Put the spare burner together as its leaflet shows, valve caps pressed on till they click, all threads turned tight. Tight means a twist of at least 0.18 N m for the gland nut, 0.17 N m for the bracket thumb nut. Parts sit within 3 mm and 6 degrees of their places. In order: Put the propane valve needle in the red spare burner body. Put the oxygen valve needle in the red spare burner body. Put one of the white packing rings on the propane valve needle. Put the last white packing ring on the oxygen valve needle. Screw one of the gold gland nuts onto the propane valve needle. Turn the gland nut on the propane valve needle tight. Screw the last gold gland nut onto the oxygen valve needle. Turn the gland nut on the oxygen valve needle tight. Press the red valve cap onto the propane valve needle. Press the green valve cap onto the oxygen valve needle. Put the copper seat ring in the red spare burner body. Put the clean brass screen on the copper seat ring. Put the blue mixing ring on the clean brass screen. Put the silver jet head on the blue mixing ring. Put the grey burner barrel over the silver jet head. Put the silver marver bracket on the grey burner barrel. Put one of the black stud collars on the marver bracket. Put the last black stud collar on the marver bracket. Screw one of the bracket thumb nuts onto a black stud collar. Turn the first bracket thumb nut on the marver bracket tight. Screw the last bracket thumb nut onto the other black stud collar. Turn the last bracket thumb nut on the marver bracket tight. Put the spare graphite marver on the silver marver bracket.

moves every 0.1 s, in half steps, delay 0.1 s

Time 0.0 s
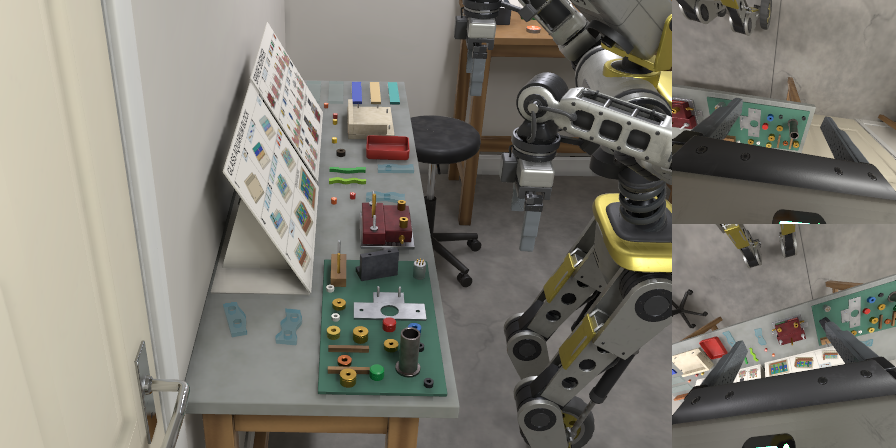C531 R566634599500600500492500400110e588592667 L574659509500600500492500400110e638617477

hold
B500500496
B499500486
B497500472
R501500502 L499500503 B496500459
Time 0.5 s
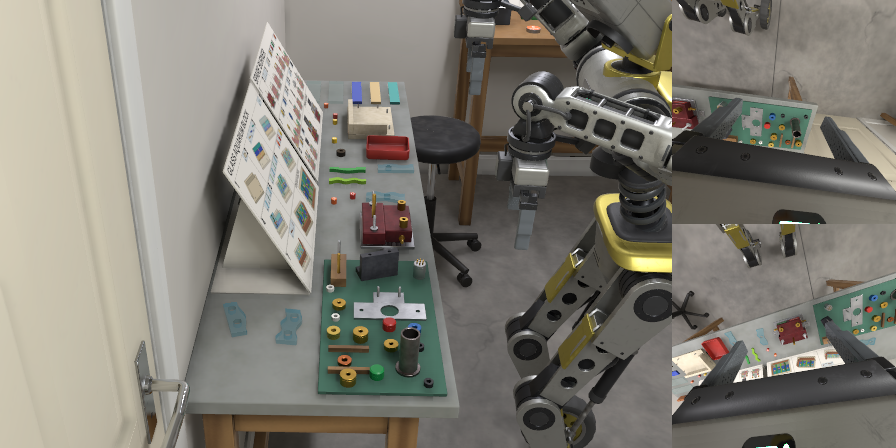C531 R566634603500600500488500401110e592592669 L571660512500600500488500401110e633617478

B495500447
B495500438
B494501431
R501500502 B493501427
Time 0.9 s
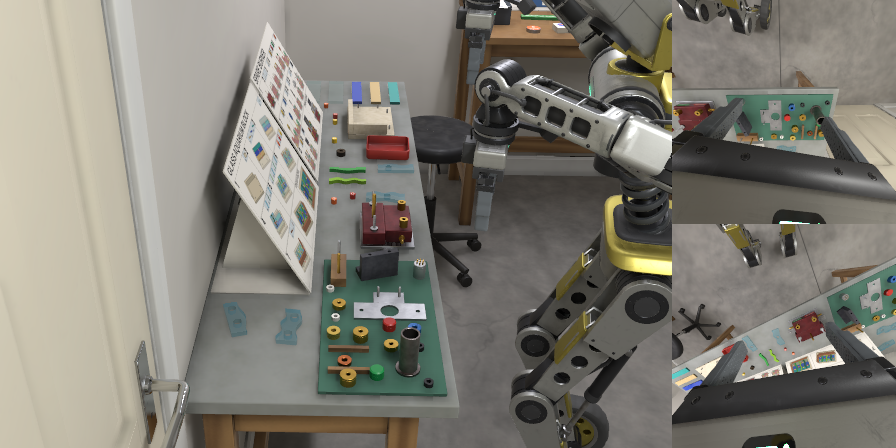C531 R571634620500600500468500405110e607592679 L557660530500600500468500405110e614617483

L500500500 B493500425
B494500426
B494501430
B494501437
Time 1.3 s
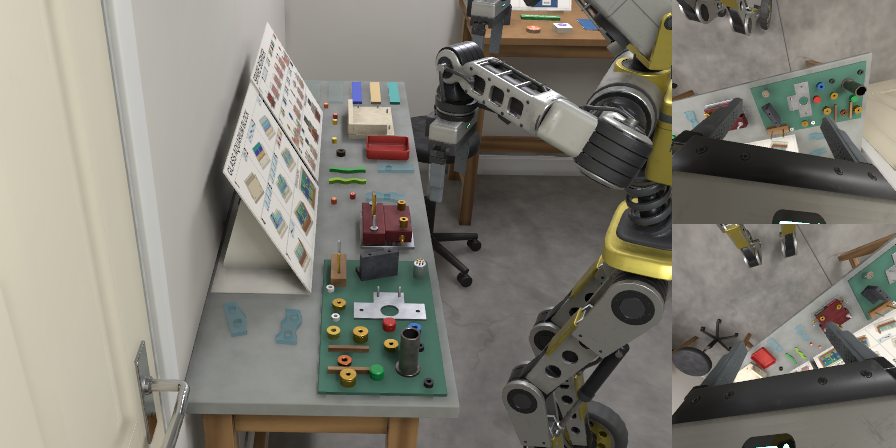C531 R578634635500600499450499413110e628592686 L547660549500600499450500413110e591617493

B495500446
B496500457
R498500501 B498500470
L499500498 B499500484
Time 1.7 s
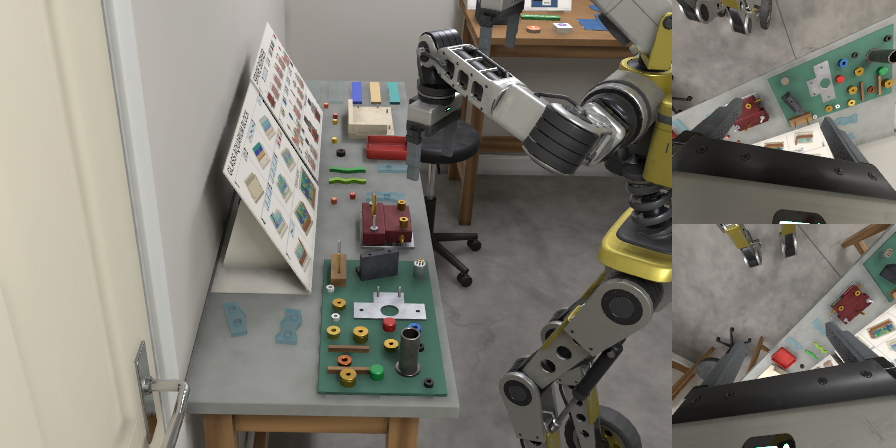C531 R585634644500600500439499421110e641592688 L543659563500600500439500421110e579617502

R499500496 L500500496
hold
hold
hold
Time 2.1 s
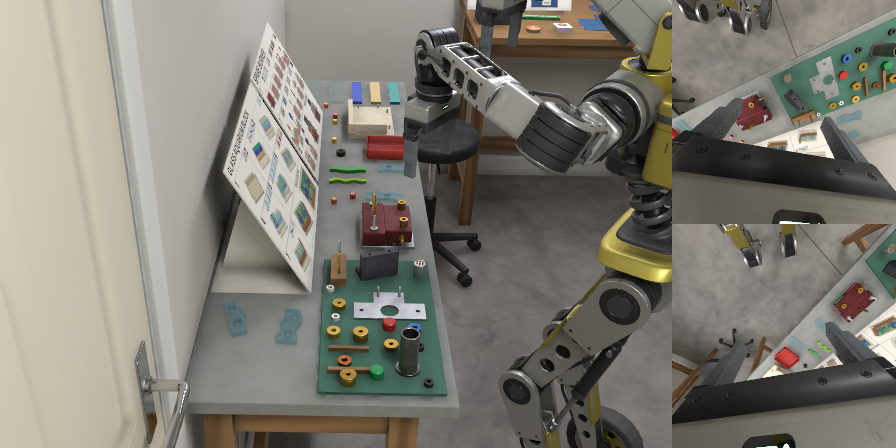C531 R586634644500600500438500421110e641592688 L543659564500600500438500421110e579617502

hold
L493508498500500500460
L481520496500500500460
L463538493500500500460
L447552490500500500460
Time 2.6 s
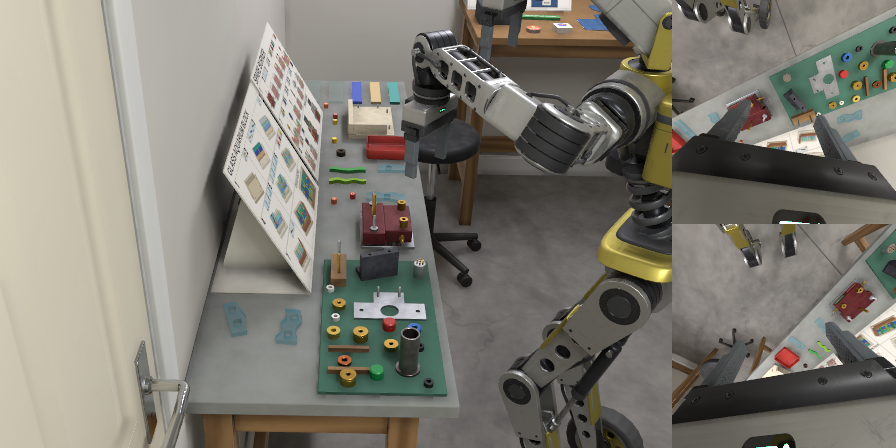C531 R586634644500600500438500421110e642592688 L539664563500600500438500421064e577618502

L436562488500500500460
L431568488500500500485
L430570486
L430570486
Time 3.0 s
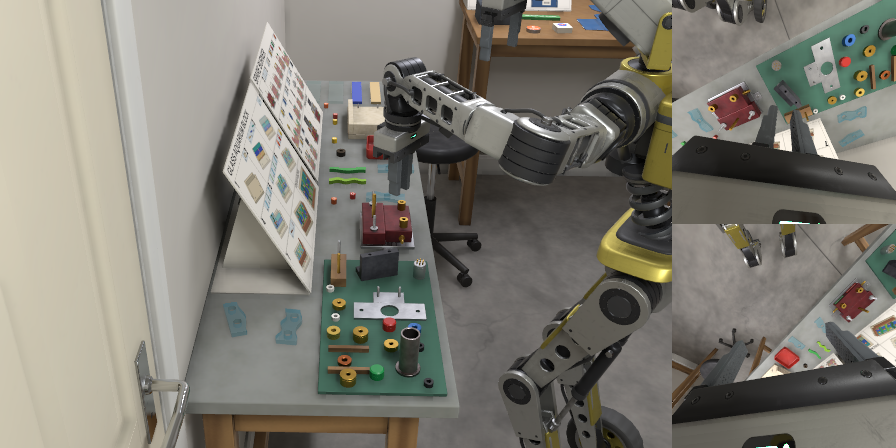C531 R586634644500600500438500421110e642592688 L526676561501600500438500421019e570627505

L429568487
L429568489
L436564488
L444556489
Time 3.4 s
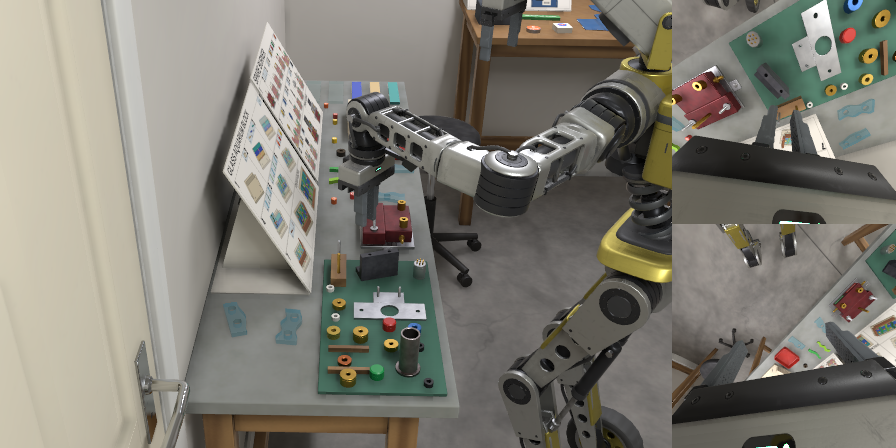C531 R586634644500600500438500421110e642592688 L512691558501600500438501421019e562648509

L459542492
L471528496
L480516499
L489508498
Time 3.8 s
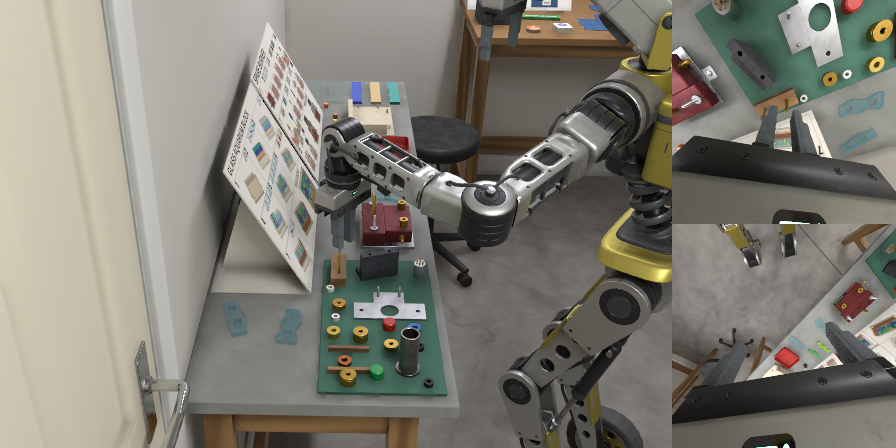C531 R586634644500600500438500421110e642592688 L503699556501600500438500421019e560656514

L495504498
hold
hold
hold
hold
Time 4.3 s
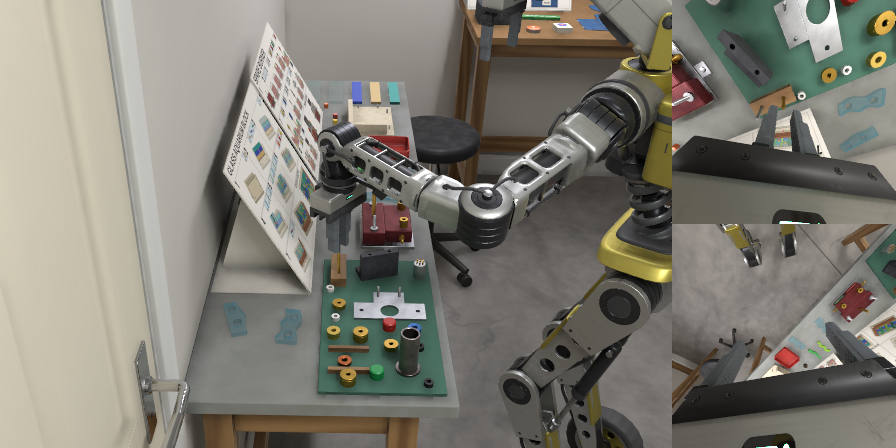C531 R586634644500600500438500421110e642592688 L502700556500600500438500421019e560657514

L501508502
L503520501
L503534501
L500540500
L500534500
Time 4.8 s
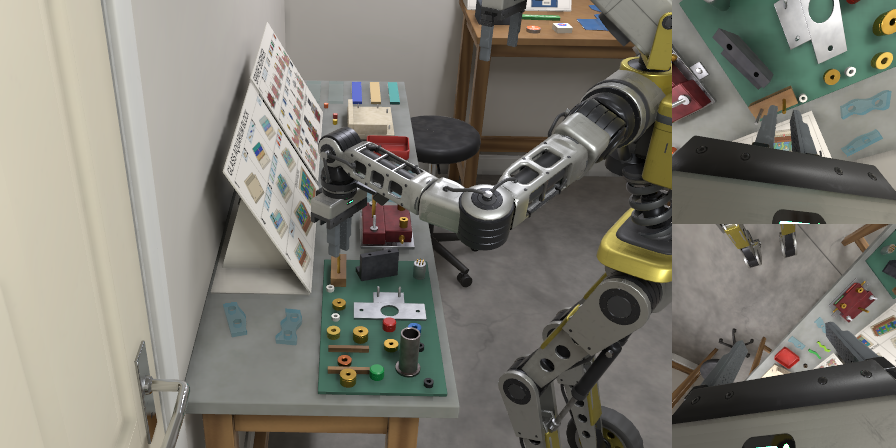C531 R586634644500600500438500421110e642592688 L503705556500600500438500421019e560658514

L500524500
hold
L500504500
hold
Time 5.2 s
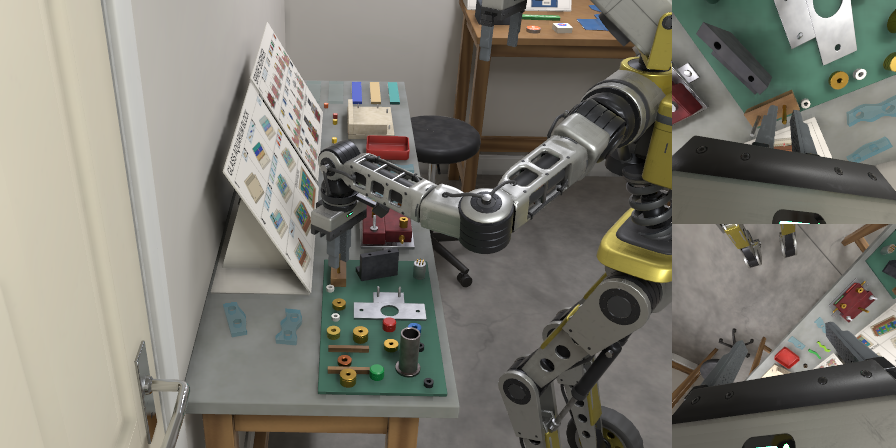C531 R586634644500600500438500421110e642592688 L503709556500600500438500421019e561659514

L500500500500500500480
hold
hold
hold
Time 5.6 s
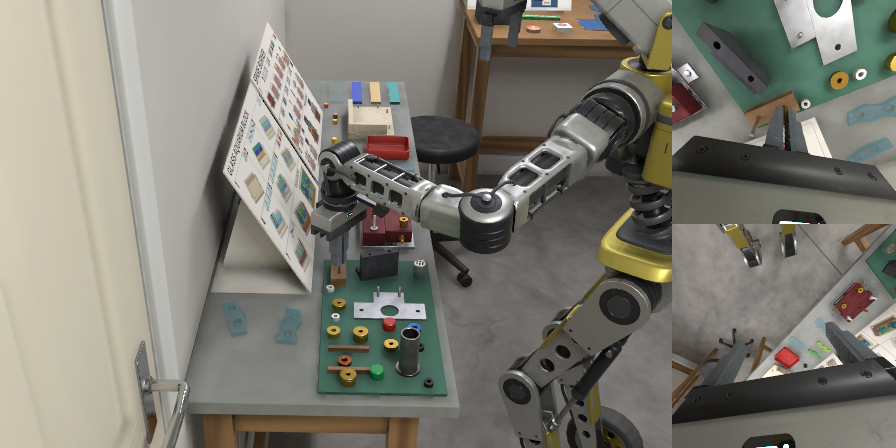C531 R586634644500600500438500421110e642592688 L503709556500600500438500421004e561659514

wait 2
L500488500
L500472500
L501450502
L505434507
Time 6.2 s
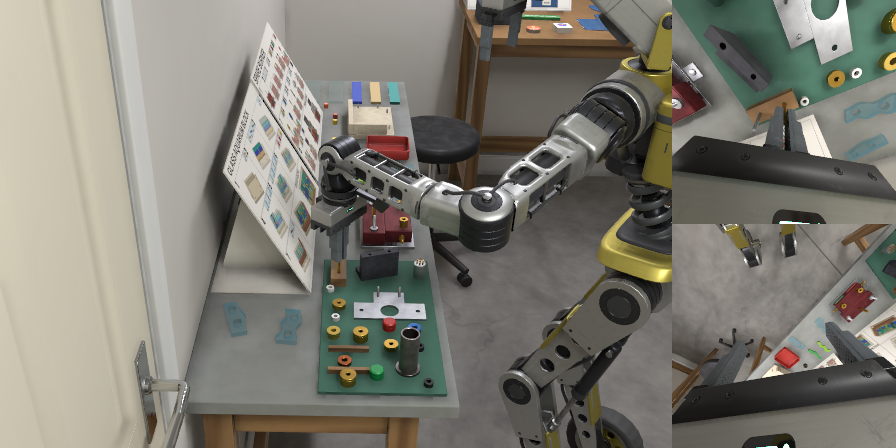C531 R586634644500600500438500421110e642592688 L503704556500600500438500421004e560657514

L519432521
L533440537
L549460556e493490505
L560480571e490490508
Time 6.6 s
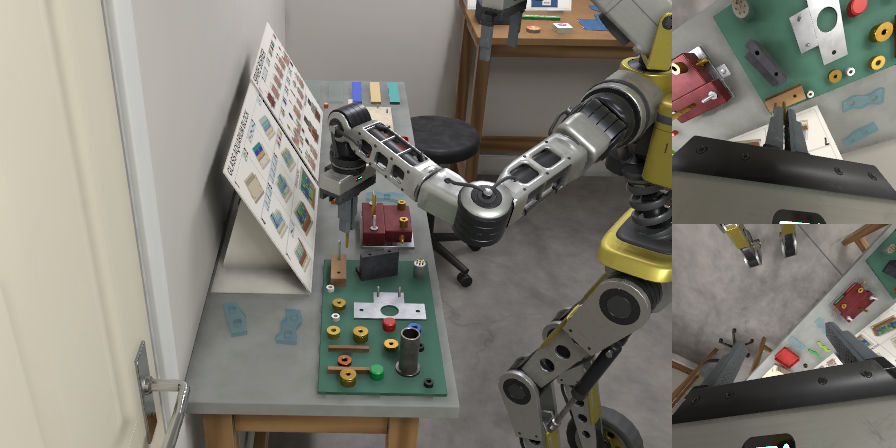C531 R586634644500600500438500421110e642592688 L509691564500600500438499421004e559655515

L566492577e487500516
L569498579e483508524
L566500577e480506527
L565500576e478506532
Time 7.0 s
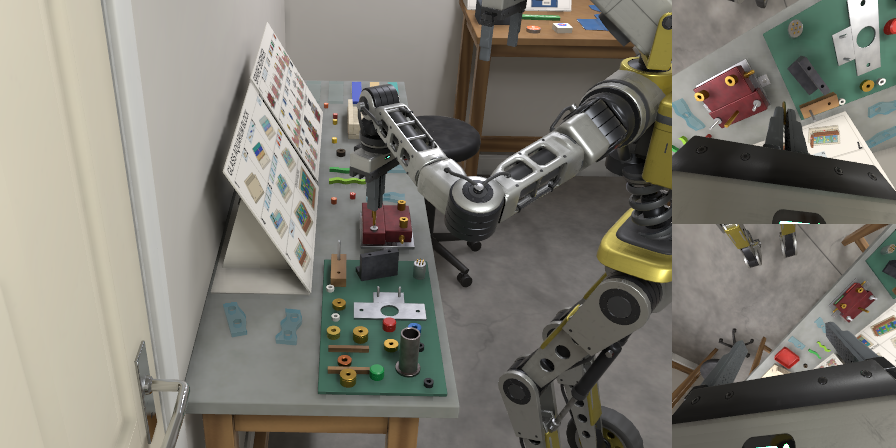C531 R586634644500600500438500421110e642592688 L524690580499600499438499421004e555656519

L561498571e477502535
L554500563e476500539
L539508547e484508530
L527514530e491510521
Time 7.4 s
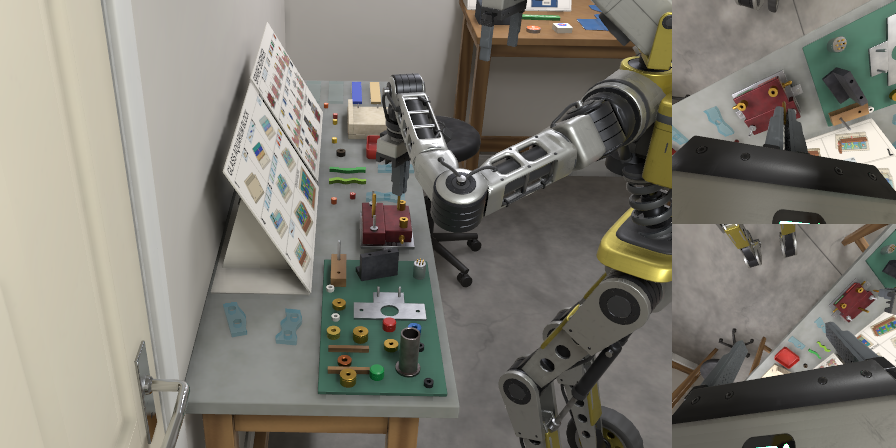C531 R586634644500600500438500421110e642592688 L535690594500600500438499421004e550657527

L512514515
L504510505
hold
L500502500
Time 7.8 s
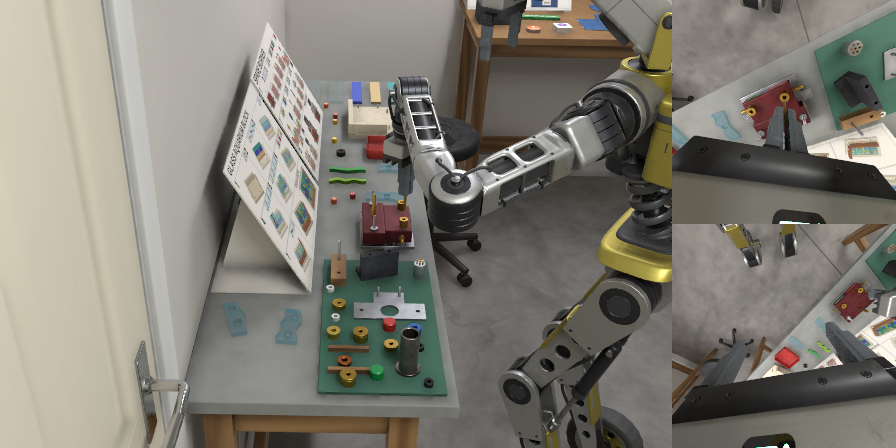C531 R586634644500600500438500421110e642592688 L537693596500600500438500421004e550658528

hold
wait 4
L500508500
L500518500
L499524498
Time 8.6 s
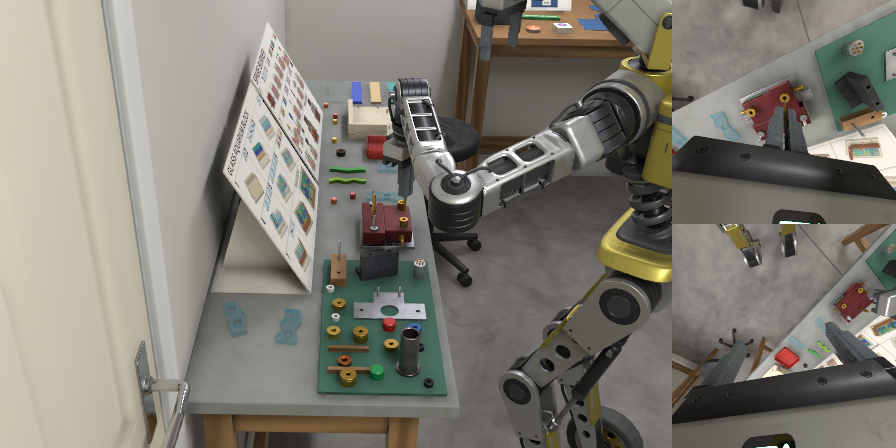C531 R586634644500600500438500421110e642592688 L537695596500600500438500421004e550658527

L499524498
L500520500
L500514500
L502508499
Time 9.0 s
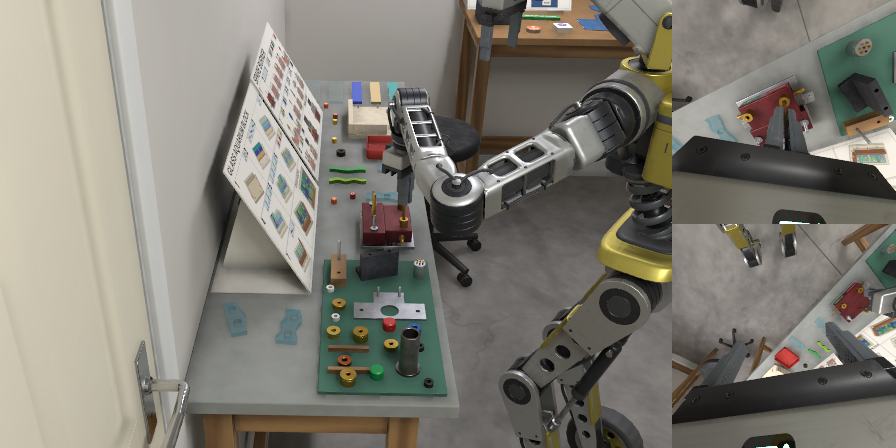C531 R586634644500600500438500421110e642592688 L537699596500600500438500421004e551659527

hold
L500500500
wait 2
L500506500
L500512500
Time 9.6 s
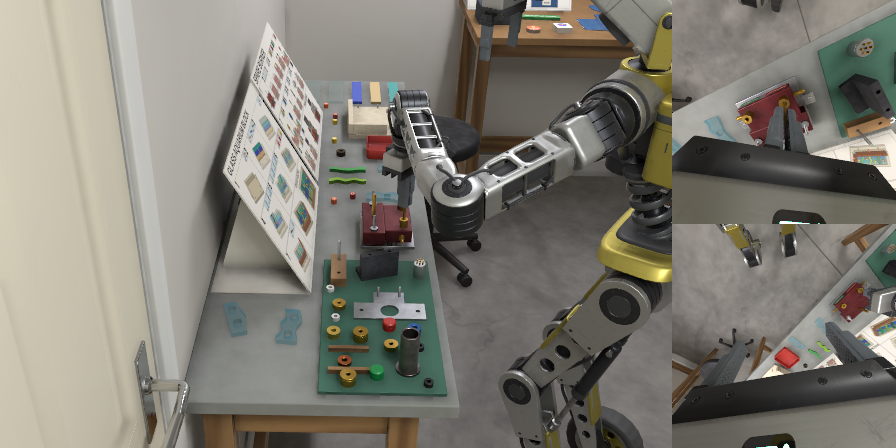C531 R586634644500600500438500421110e642592688 L537700596500600500438500421004e551659526

L500512500
L500510500500500500516
L500506500
hold
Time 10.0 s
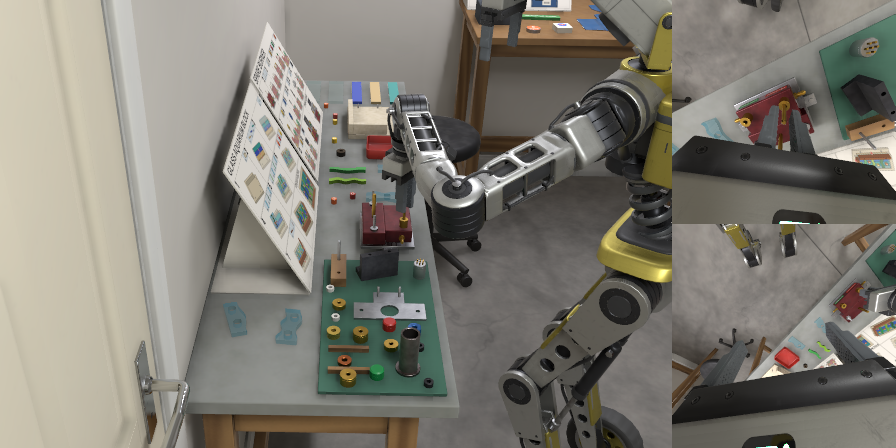C531 R586634644500600500438500421110e642592688 L537702595500600500438500421020e552660526

hold
hold
hold
L500486500
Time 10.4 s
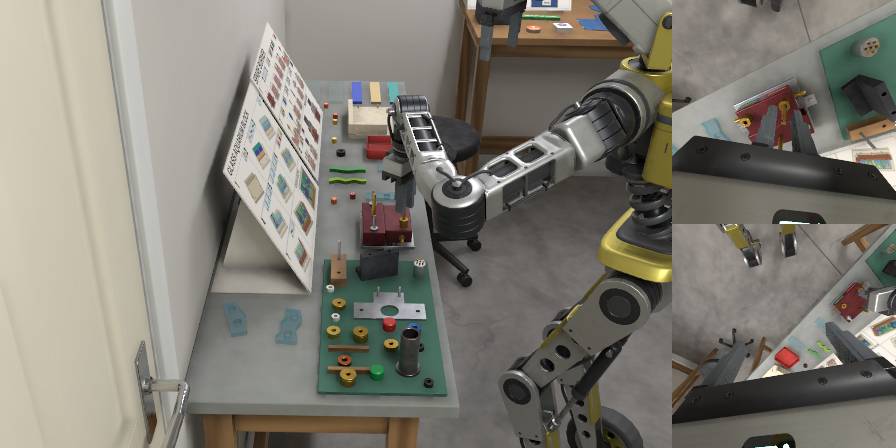C531 R586634644500600500438500421110e642592688 L537702596500600500438500421020e552660526

L500470500
L497452497
L488444492
L470454477
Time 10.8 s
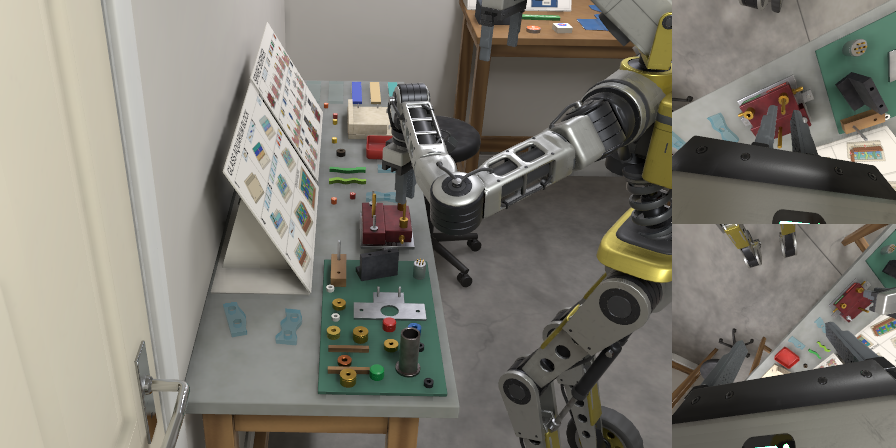C531 R586634644500600500438500421110e642592688 L536693595500600500438500421020e551658527

L453474460
L436498445
L425518439
L420528436
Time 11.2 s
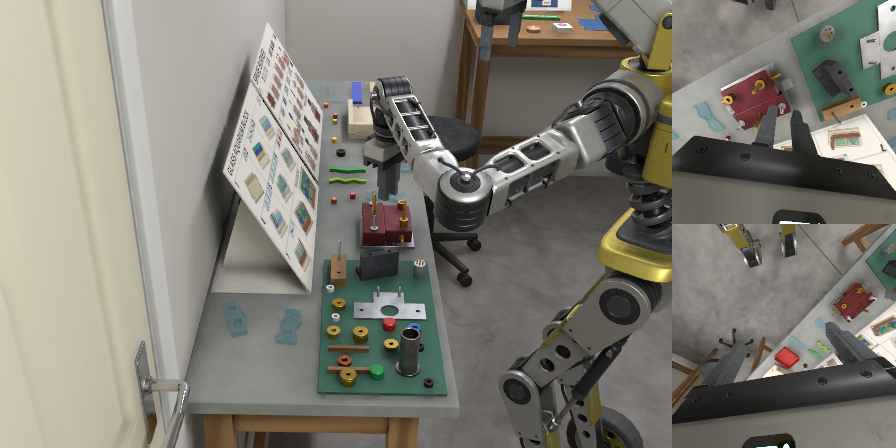C531 R586634644500600500438500421110e642592688 L521692582501600500438500421020e553654521

L422530436
L427528438
L434526444
L451526461
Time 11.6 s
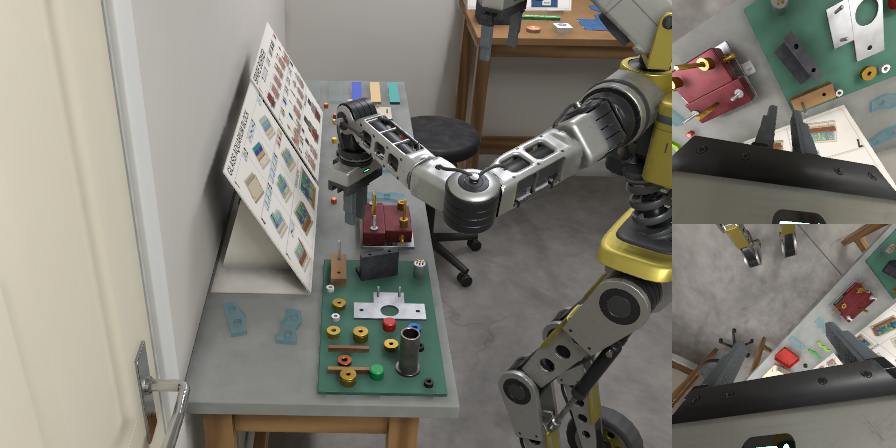C531 R586634644500600500438500421110e642592688 L507697571501600500438501421020e555653518

L469526475
L485520489
L494512496
L498506501
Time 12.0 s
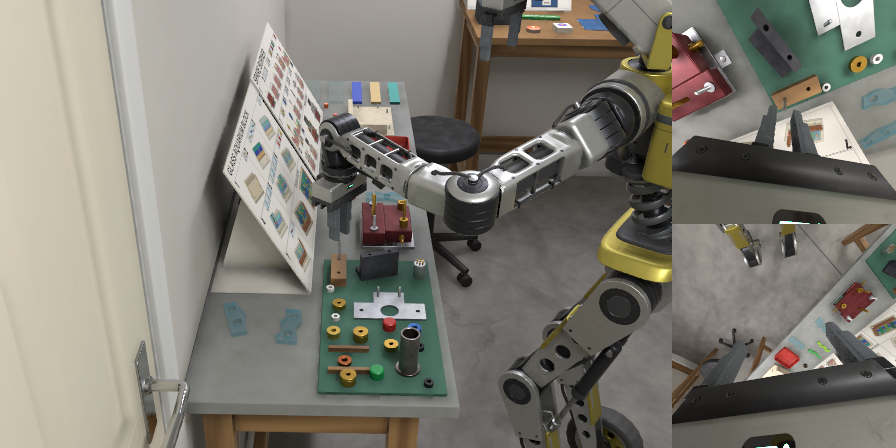C531 R586634644500600500438500421110e642592688 L503701567500600500438500422020e555654519

hold
hold
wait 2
L502506499
L502516499
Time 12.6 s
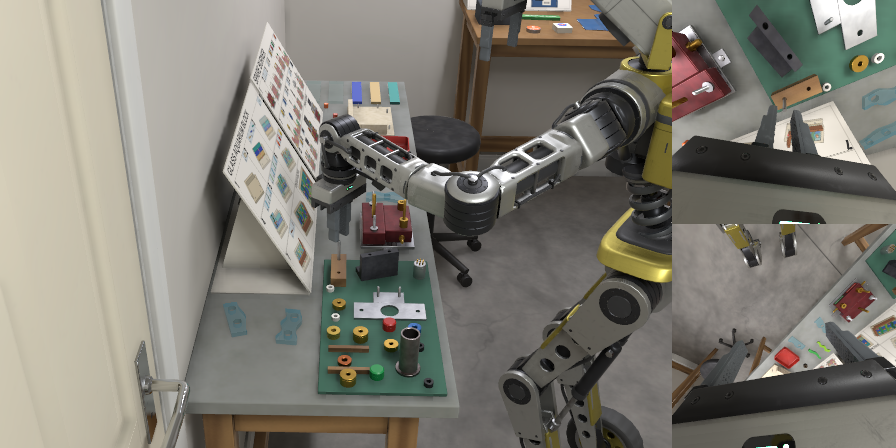C531 R586634644500600500438500421110e642592688 L503703567500600500438500421020e555654518

L502528499
L500534500
L500528500
L500518500
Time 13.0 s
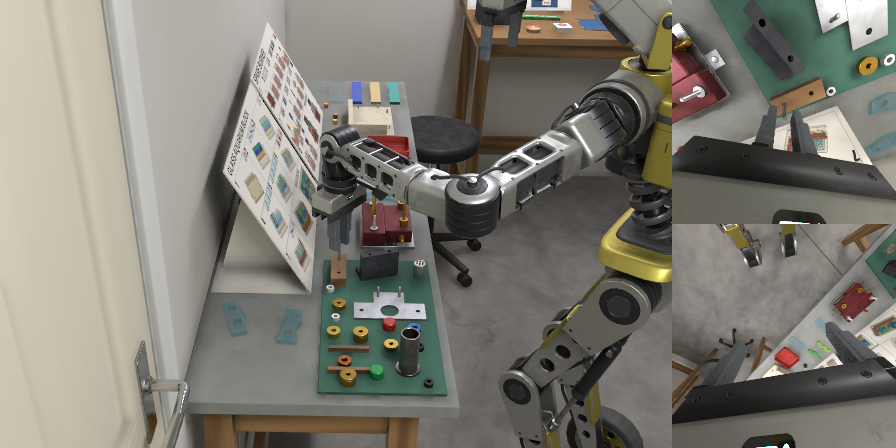C531 R586634644500600500438500421110e642592688 L503708567500600500438500421020e556655518

L500510500
hold
hold
L500498500500500500480
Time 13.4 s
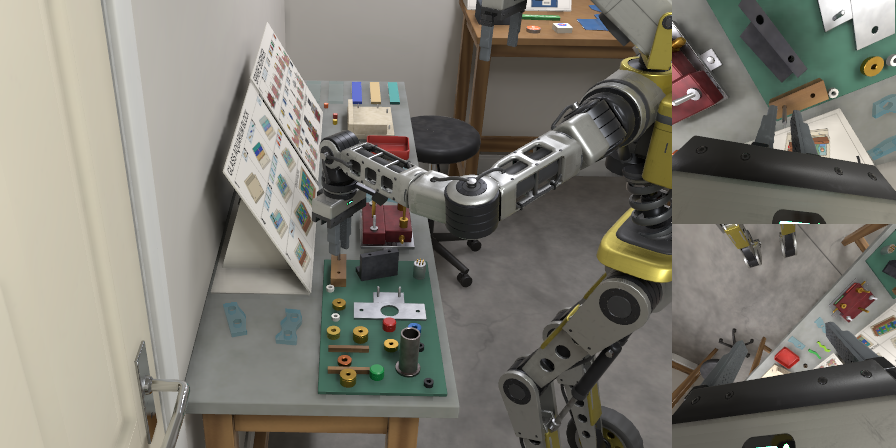C531 R586634644500600500438500421110e642592688 L503709567500600500438500422020e556655518

hold
hold
L500500500
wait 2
L500486500
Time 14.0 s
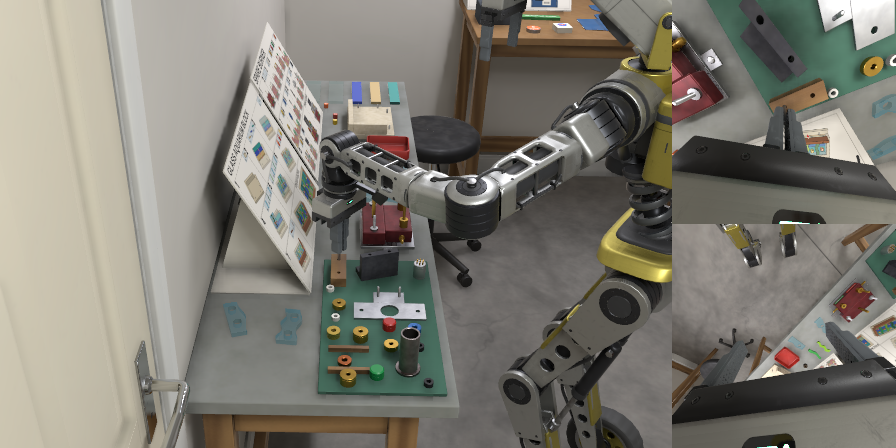C531 R586634644500600500438500421110e642592688 L503709567500600500438500422004e556655518

L501468502
L503444503
L508430510
L522428528
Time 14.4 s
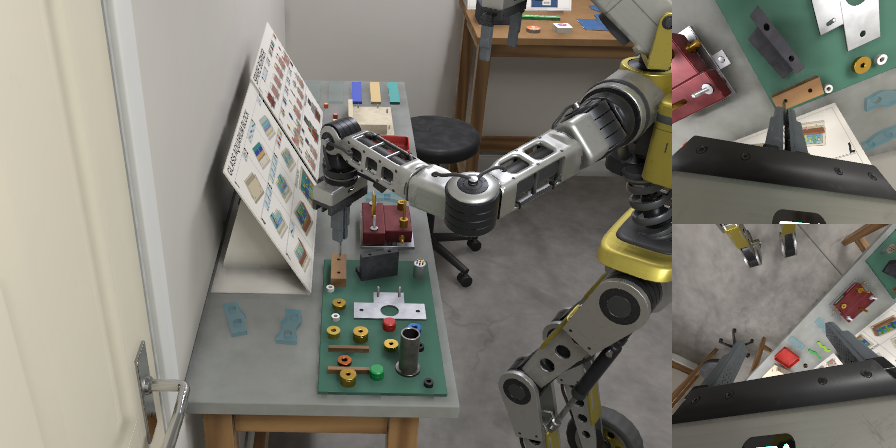C531 R586634644500600500438500421110e642592688 L504699568500600500438500421004e555653519

L537440552
L551460571e482502526
L559480582
L565490586
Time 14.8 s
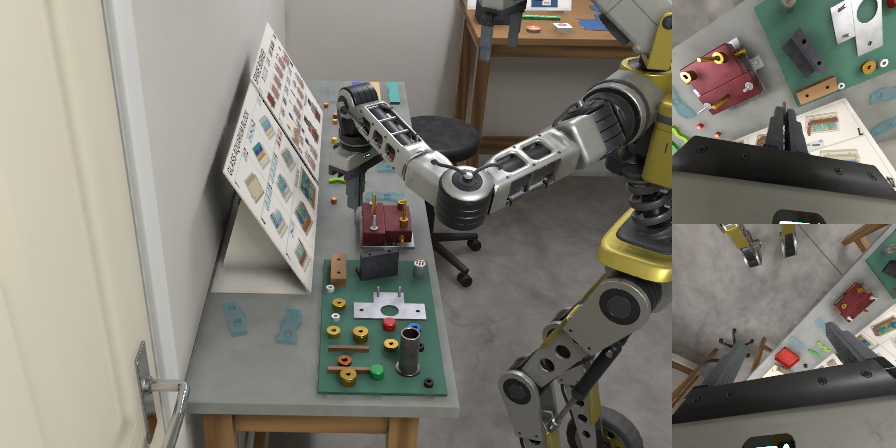C531 R586634644500600500438500421110e641592688 L514689582500600500438499421004e551654524

L566492588e477510545
L564492589e474492549
L563492587e474484549
L561498581e476488554
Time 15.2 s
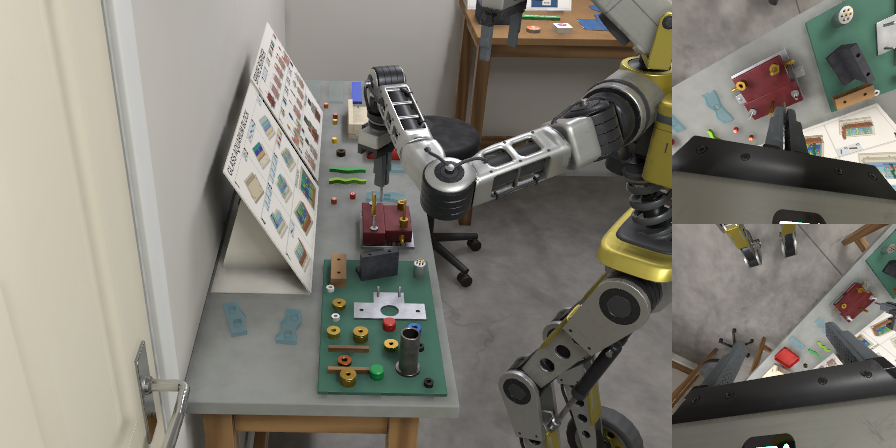C531 R586634644500600500438500421110e642592688 L528688601500600500438499421004e546654535

L554504574e480490553
L540516553
L522526530
L509524514
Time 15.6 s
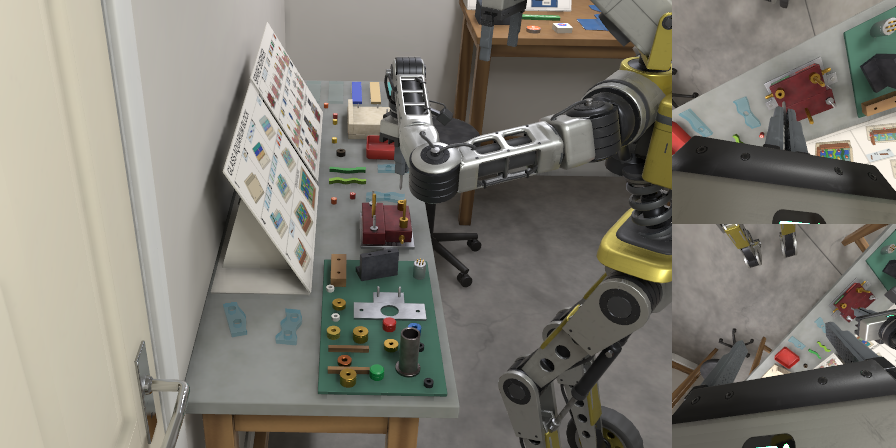C531 R586634644500600500438500421110e642592688 L536691613500600500438500421004e543654543

L504516505
hold
L499502498
hold
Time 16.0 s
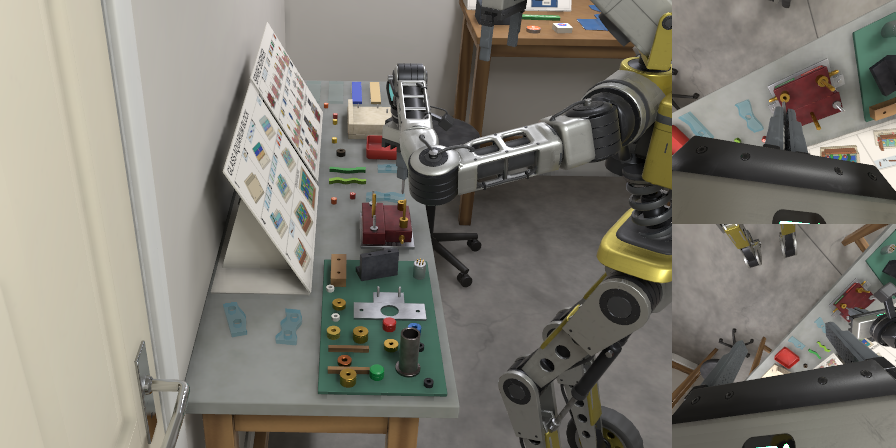C531 R586634644500600500438500421110e642592688 L537693613500600500438500421004e543654544

hold
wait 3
L500510500
L500518500
L500524500
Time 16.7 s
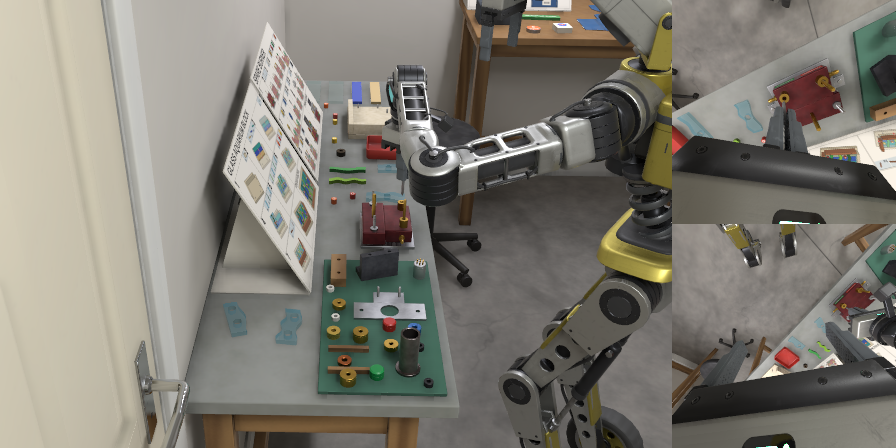C531 R586634644500600500438500421110e642592688 L537695613500600500438500421004e543655543

L500524500
L500520500
L500514500
hold
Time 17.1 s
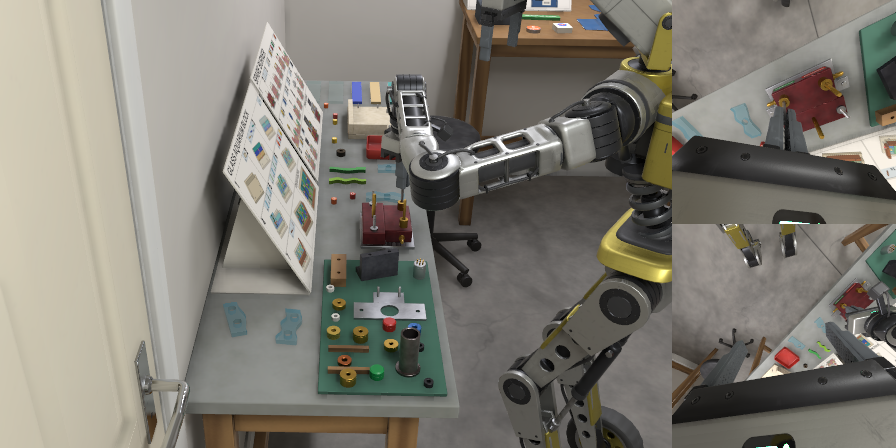C531 R586634644500600500438500421110e642592688 L537699613500600500438500421004e544657543

L500502500
hold
hold
L500506500
L500512500
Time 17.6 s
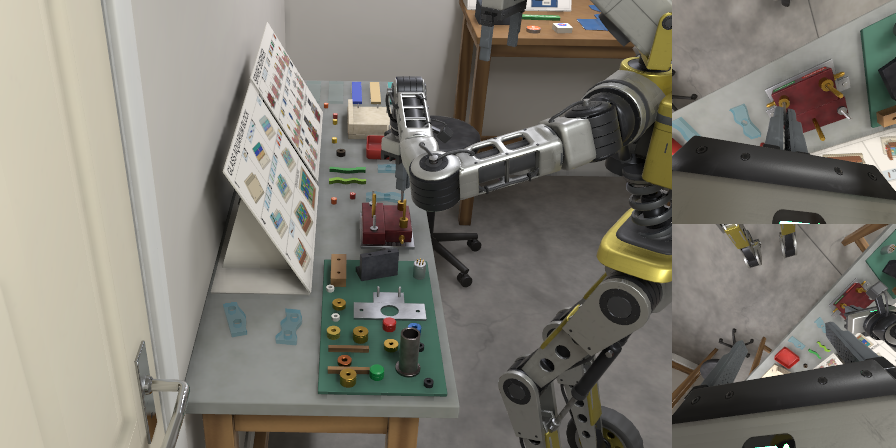C531 R586634644500600500438500421110e642592688 L537700613500600500438500422004e544657543

L500514500
L500510500500500500516
L500506500
hold
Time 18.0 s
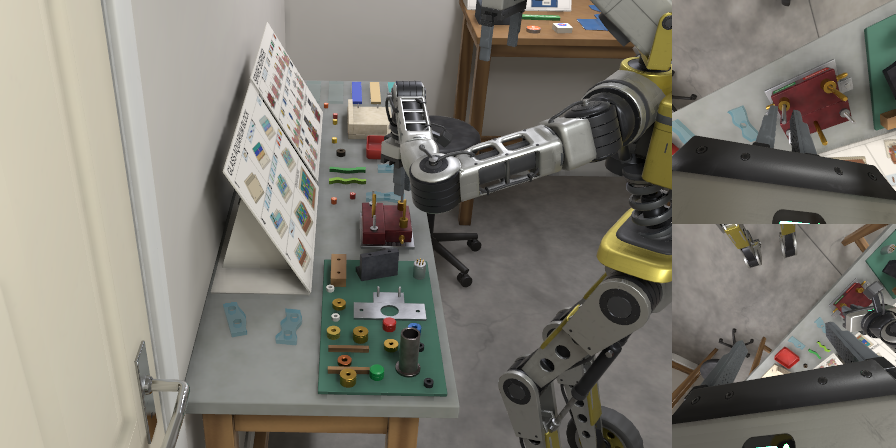C531 R586634644500600500438500421110e642592688 L537702613500600500438500422020e544658542

hold
hold
hold
L500486500
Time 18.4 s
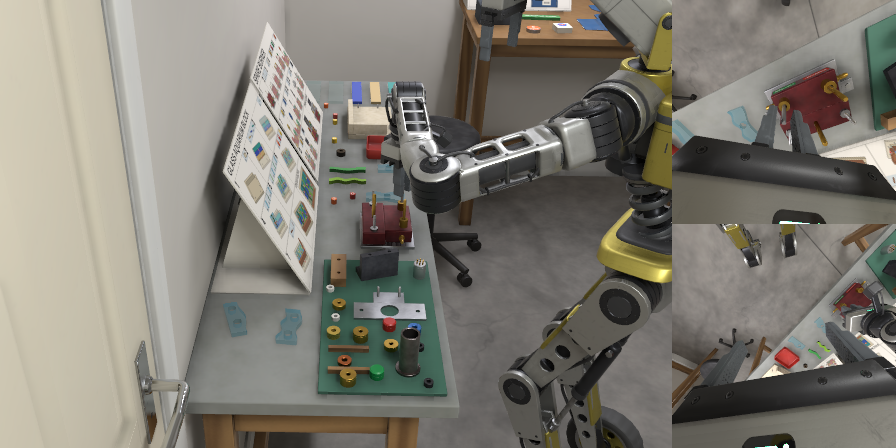C531 R586634644500600500438500421110e642592688 L537702613500600500438500422020e544658542

L500468500
L498448494
L494440485500504500505
L482452458500508500500
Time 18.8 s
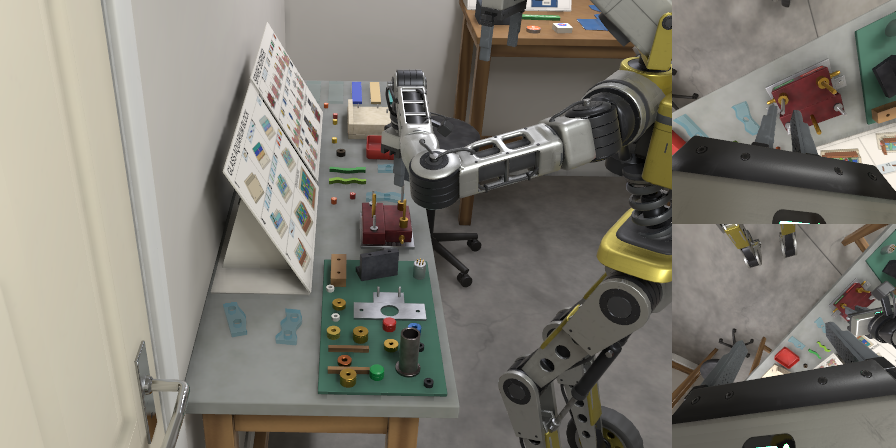C531 R586634644500600500438500421110e642592688 L536692612500600500437500422025e543654542

L472474432500512500500
L464500413500516500500
L461516404500516500500
L459522400500516500500
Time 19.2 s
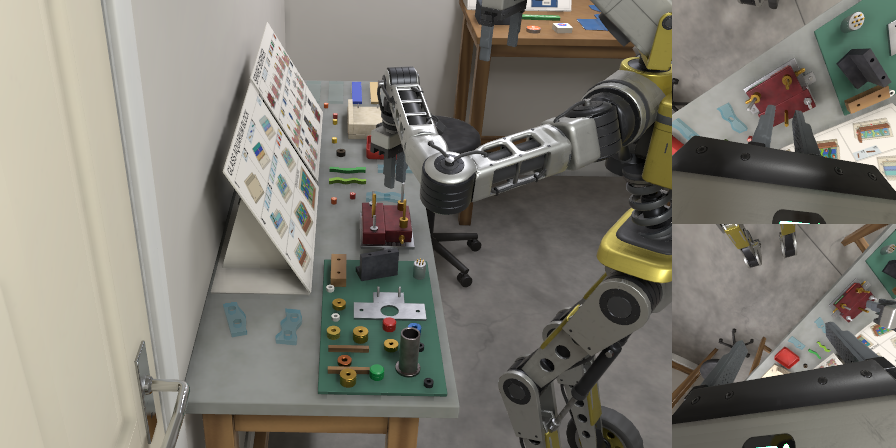C531 R586634644500600500438500421110e642592688 L529691595500600500429500429025e549651527

L459524398500518500500
L459524398500518500500
L459524398498518501500
L459524400498518501500
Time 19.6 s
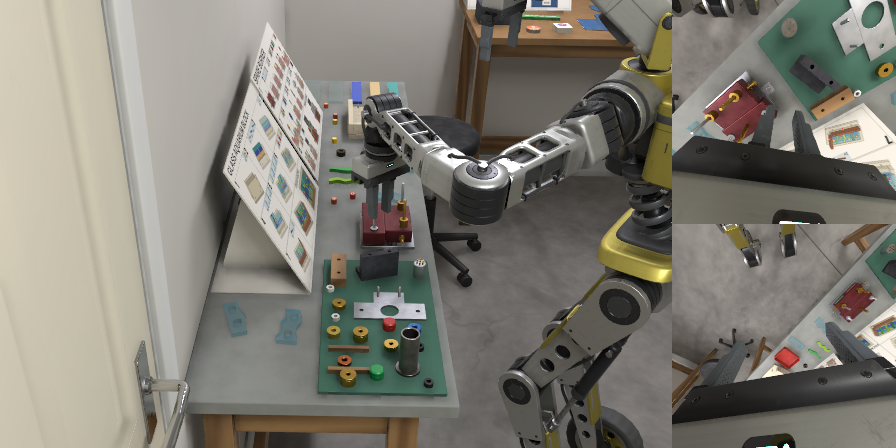C531 R586634644500600500438500421110e642592688 L520696573500600500421500439025e559645512

L459524400500518500500
L458522401500516500500
L459522400500516500500
L459524400501518502500
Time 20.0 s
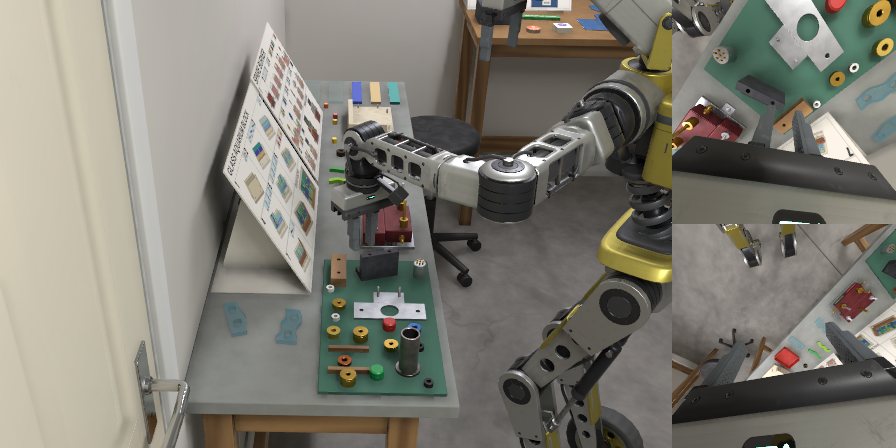C531 R586634644500600500438500421110e642592688 L510701548501600501413501451025e567640505

L459524400499518503500
L462528405498516501500
L466532417500514500500
L475534441500510500500
